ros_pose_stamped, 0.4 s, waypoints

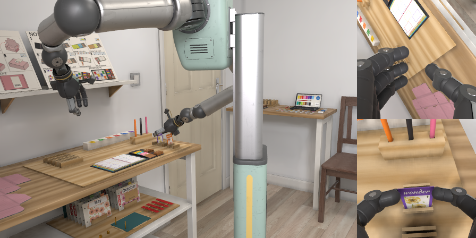R 392 -512 869, 77 -36 -53, -43 -90 0, 38, tips 0 -29 129, 23 88 140, 0 26 131, -23 89 140. L 490 153 1121, 7 -61 -79, -23 76 -60, 22, tips 0 21 145, 23 -19 146, 0 -19 146, -23 -19 147. Base. Camera -152 1266 1300, 23 -95 -19, -97 -23 -3
right_pose: {position: {x: 0.3923, y: -0.5122, z: 0.8690}, orientation: {x: 0.853, y: -0.190, z: 0.475, w: 0.106}}
right_gripper: {position: 0.0378}
right_thumb: {thumb_x: 0.0000, thumb_y: -0.0291, thumb_z: 0.1293}
right_index: {index_x: 0.0230, index_y: 0.0878, index_z: 0.1395}
right_middle: {middle_x: 0.0000, middle_y: 0.0265, middle_z: 0.1307}
right_ring: {ring_x: -0.0230, ring_y: 0.0889, ring_z: 0.1397}
left_pose: {position: {x: 0.4901, y: 0.1532, z: 1.1205}, orientation: {x: 0.122, y: -0.939, z: 0.322, w: 0.006}}
left_gripper: {position: 0.0223}
left_thumb: {thumb_x: 0.0000, thumb_y: 0.0211, thumb_z: 0.1451}
left_index: {index_x: 0.0230, index_y: -0.0187, index_z: 0.1462}
left_middle: {middle_x: 0.0000, middle_y: -0.0189, middle_z: 0.1461}
left_ring: {ring_x: -0.0230, ring_y: -0.0188, ring_z: 0.1467}
base: {forward: 0.0000, left: 0.0000, turn_left: 0.000}

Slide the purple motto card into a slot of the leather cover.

right_pose: {position: {x: 0.3928, y: -0.5115, z: 0.8864}, orientation: {x: 0.846, y: -0.190, z: 0.486, w: 0.107}}
right_gripper: {position: 0.0230}
right_thumb: {thumb_x: 0.0000, thumb_y: -0.0248, thumb_z: 0.1283}
right_index: {index_x: 0.0230, index_y: 0.0821, index_z: 0.1426}
right_middle: {middle_x: 0.0000, middle_y: 0.0212, middle_z: 0.1287}
right_ring: {ring_x: -0.0230, ring_y: 0.0824, ring_z: 0.1429}
left_pose: {position: {x: 0.4900, y: 0.1532, z: 1.1206}, orientation: {x: 0.122, y: -0.939, z: 0.322, w: 0.006}}
left_gripper: {position: 0.0225}
left_thumb: {thumb_x: 0.0000, thumb_y: 0.0206, thumb_z: 0.1449}
left_index: {index_x: 0.0230, index_y: -0.0188, index_z: 0.1461}
left_middle: {middle_x: 0.0000, middle_y: -0.0194, middle_z: 0.1461}
left_ring: {ring_x: -0.0230, ring_y: -0.0187, ring_z: 0.1468}
base: {forward: 0.0000, left: -0.0001, turn_left: 0.000}
